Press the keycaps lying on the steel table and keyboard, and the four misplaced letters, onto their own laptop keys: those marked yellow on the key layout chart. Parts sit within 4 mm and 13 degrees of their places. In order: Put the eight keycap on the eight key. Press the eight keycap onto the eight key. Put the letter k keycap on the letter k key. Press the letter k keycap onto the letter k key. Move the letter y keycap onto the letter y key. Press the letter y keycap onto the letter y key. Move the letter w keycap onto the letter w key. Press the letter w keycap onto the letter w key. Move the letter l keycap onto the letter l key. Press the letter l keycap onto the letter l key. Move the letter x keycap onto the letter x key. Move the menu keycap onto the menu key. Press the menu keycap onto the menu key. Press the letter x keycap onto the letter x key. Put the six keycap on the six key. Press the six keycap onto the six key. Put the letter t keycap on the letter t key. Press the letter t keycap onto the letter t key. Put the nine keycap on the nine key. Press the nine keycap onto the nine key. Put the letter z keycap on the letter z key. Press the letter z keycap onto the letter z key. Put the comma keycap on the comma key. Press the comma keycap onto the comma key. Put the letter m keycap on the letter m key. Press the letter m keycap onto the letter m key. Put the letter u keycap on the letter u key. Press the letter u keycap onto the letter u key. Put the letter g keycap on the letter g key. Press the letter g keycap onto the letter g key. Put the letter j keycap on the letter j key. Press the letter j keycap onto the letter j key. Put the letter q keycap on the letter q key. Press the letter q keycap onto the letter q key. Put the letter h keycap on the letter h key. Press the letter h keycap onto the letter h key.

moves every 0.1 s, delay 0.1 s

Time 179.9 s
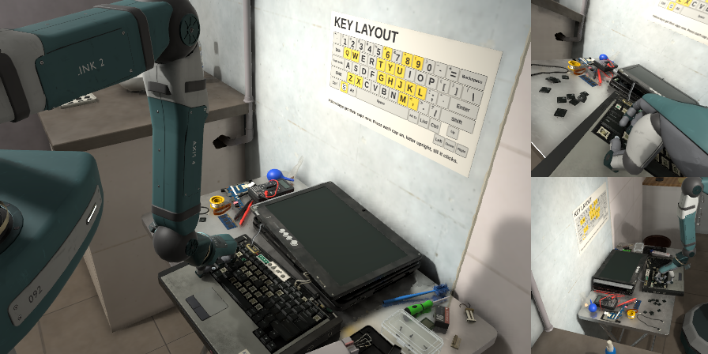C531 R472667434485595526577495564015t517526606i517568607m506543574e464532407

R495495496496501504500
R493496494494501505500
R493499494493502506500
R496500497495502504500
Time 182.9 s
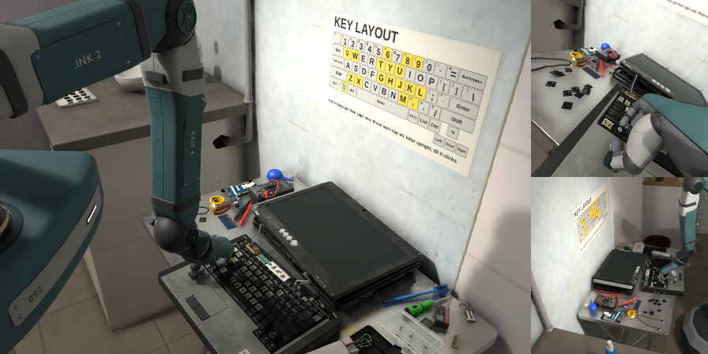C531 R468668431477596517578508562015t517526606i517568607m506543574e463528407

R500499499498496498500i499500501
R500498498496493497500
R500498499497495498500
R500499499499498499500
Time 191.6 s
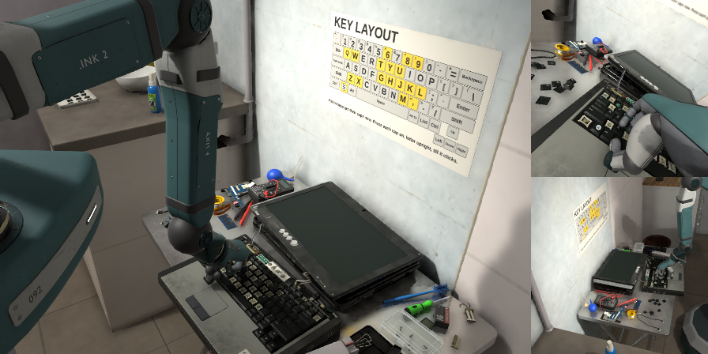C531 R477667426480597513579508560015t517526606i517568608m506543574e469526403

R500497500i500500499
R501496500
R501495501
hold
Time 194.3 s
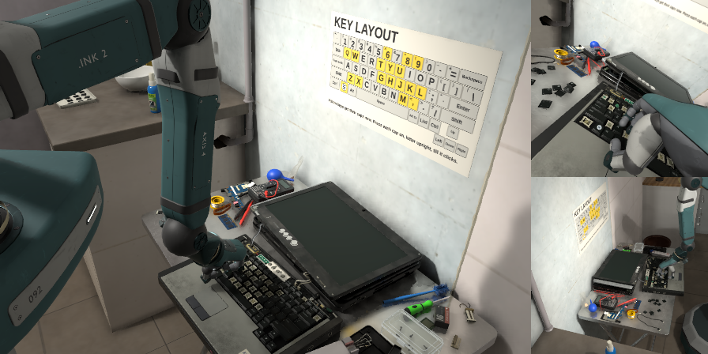C531 R476665426481597518581506558015t517526606i517568608m506543574e469526403

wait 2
R496494517501497500500
R492489534502494499500
R489491541503493499500
R488497542503493499500
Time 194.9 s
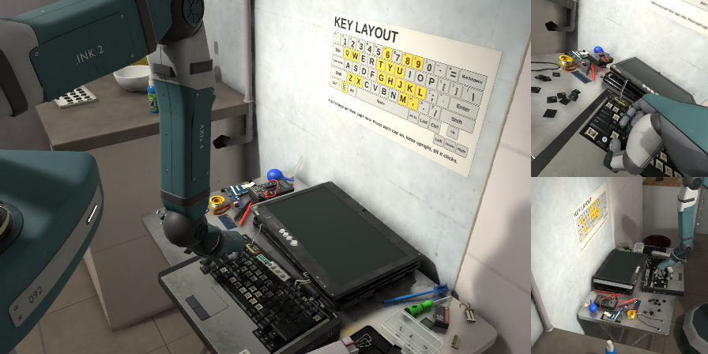C531 R475663433480596518579504562015t517526606i517568607m506543574e466524405

R489500542503493499500
R489503542504494499500
R488509540504495499500
R490514536503496499500
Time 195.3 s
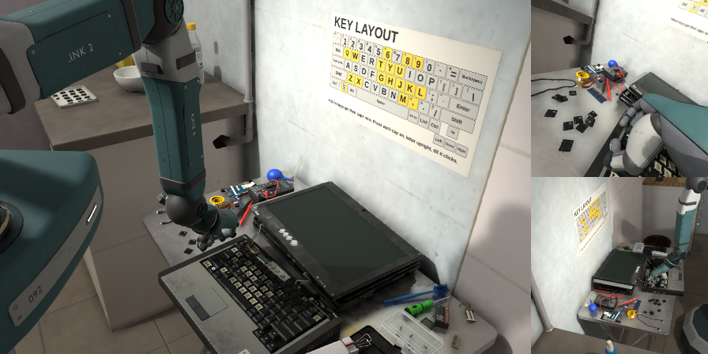C531 R470663452480596521572500569015t517526606i517568607m506543574e458526409

R494511522502497500500
R497504507501499500500
hold
hold
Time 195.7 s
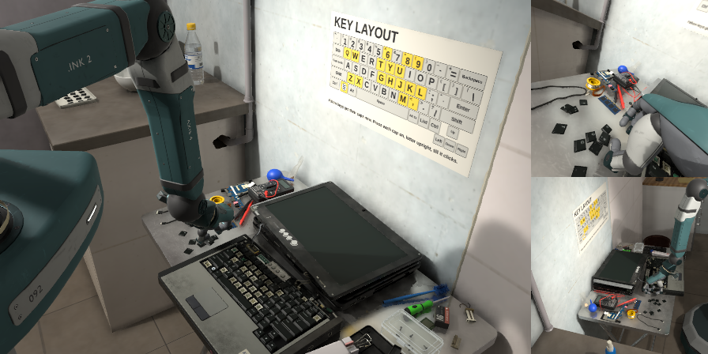C531 R467667462480595522569498572015t517526606i517568607m506543574e454532412

hold
hold
hold
R497506503499498499500
R493512507498495498500
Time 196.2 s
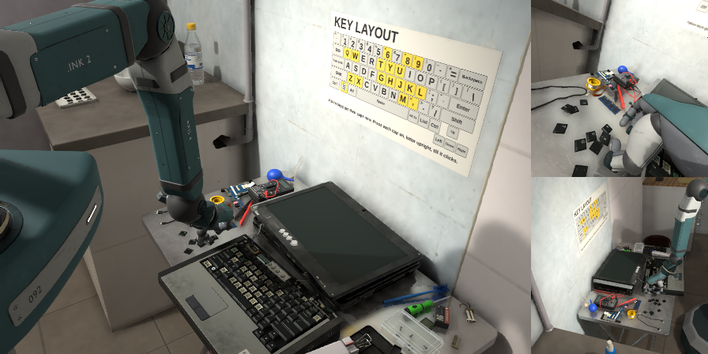C531 R467667462480595522569498573015t517526606i517568607m506543574e454532412

R493513507498495498500
R495511505499497499500
R497509502
R499507500
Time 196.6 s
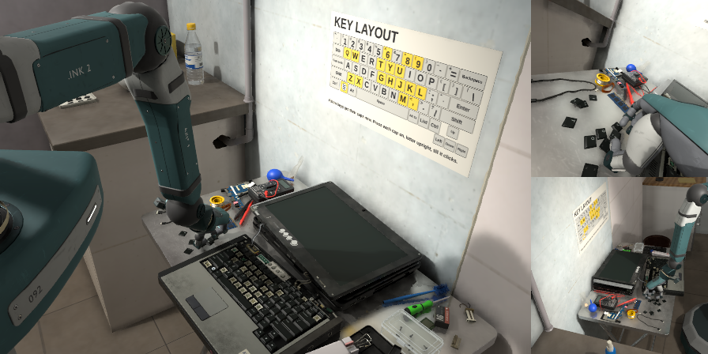C531 R464673465481596519564498577015t517526606i517568607m506543574e452537413

R500504500
hold
Rt500501500
hold
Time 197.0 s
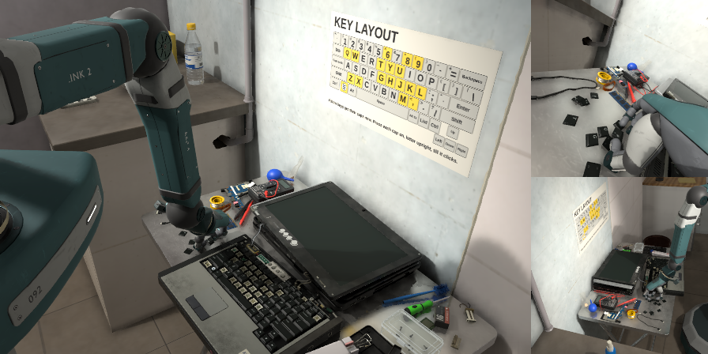C531 R464674464481596519564498577015t517526606i517568607m506543574e452539413

Rt500503500i500497500
Rt501505500i501495500
hold
Ri501495500
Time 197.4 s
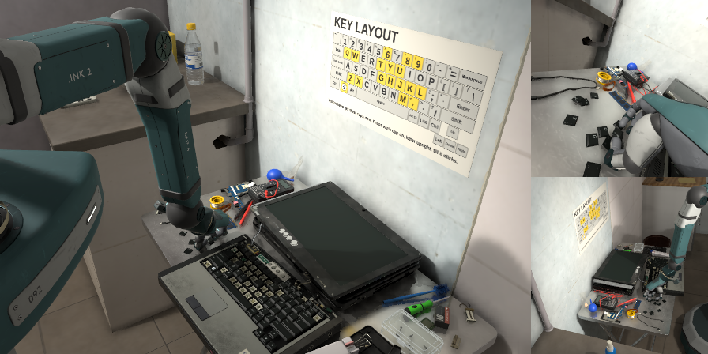C531 R464674464481596519564498577010t517529606i518565607m506543574e452539413

Ri500495500
Rt500501500
Rt499497500i500495500
Rt500499500i500499500
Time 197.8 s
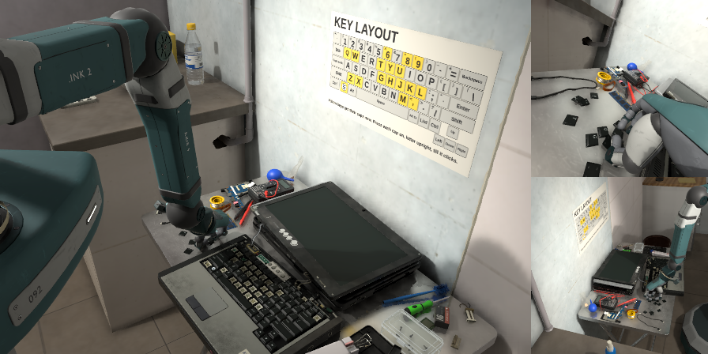C531 R464674465481596519564498577006t518531606i518560608m506543574e452539413

Rt500501499i500499499m500500497
Rt500503500i500499499
Rm500500497
Rm500500497
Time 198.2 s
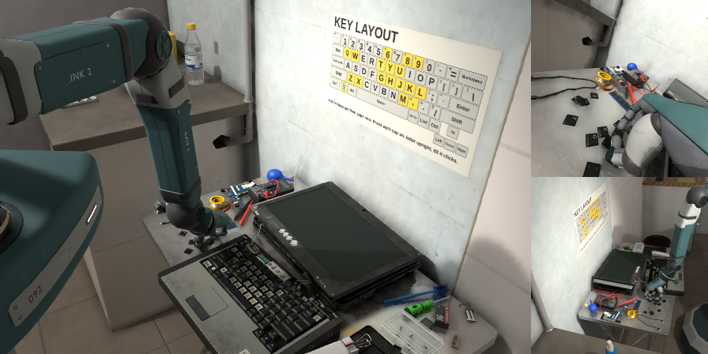C531 R464674465481596519564498577006t518531606i518560608m506543572e452539413

hold
Rm500500498
Rt500502499i500497499
hold
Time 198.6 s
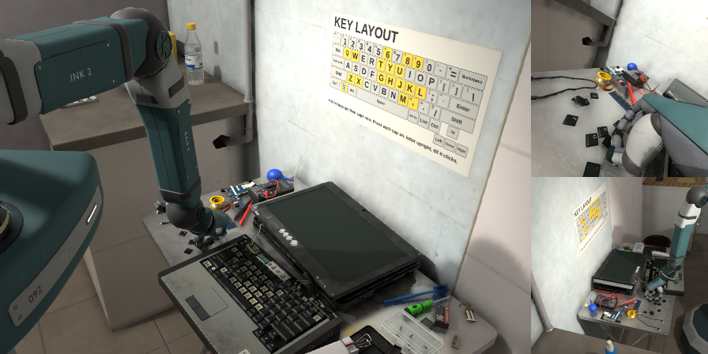C531 R464674464481596519564498577005t518531606i518559608m507543569e452539413

hold
R500498500
R500494500
R500486500
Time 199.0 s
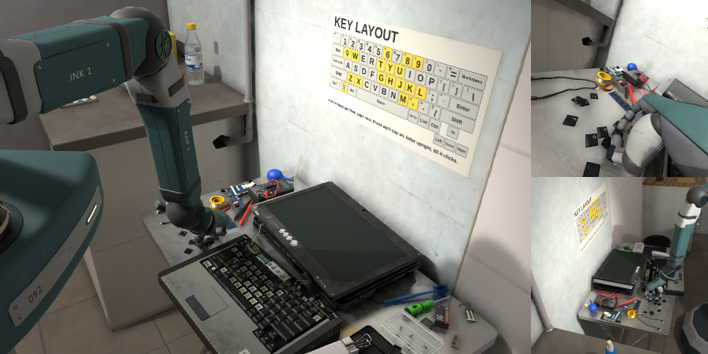C531 R464674464481596519564498577004t518532606i518560608m507543569e452539413

R500479499
R500483499
hold
hold
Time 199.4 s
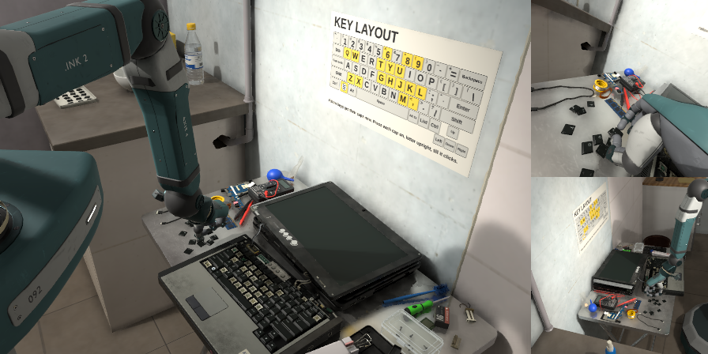C531 R465667464481596519564498577004t518532606i518560608m507543569e452532413

R499499501
R499497501
R499497501
hold
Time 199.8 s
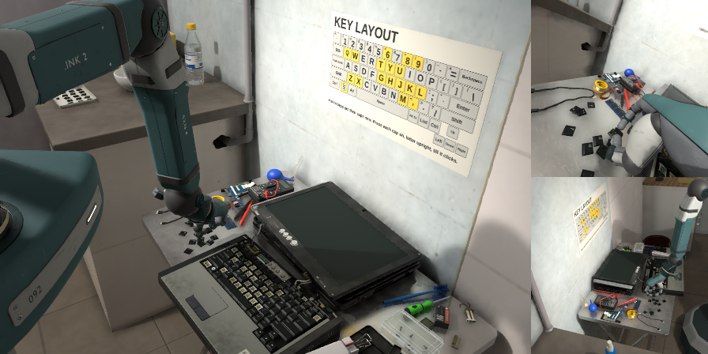C531 R464666465481596519564498577004t518532606i518560608m507543569e452531413

hold
hold
R500491493497505505500
R499484487495510510500
R498486485494512511500
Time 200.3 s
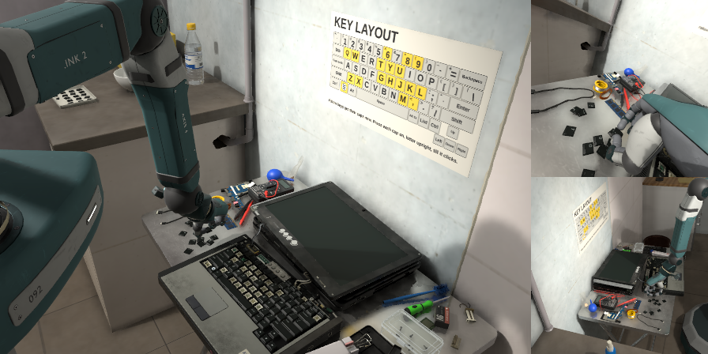C531 R464665464478596518566501575004t518532606i518560608m507543569e452529412

R498492485494512511500
R498496485494513511500
R498497484493513510500
R499499484493513510500
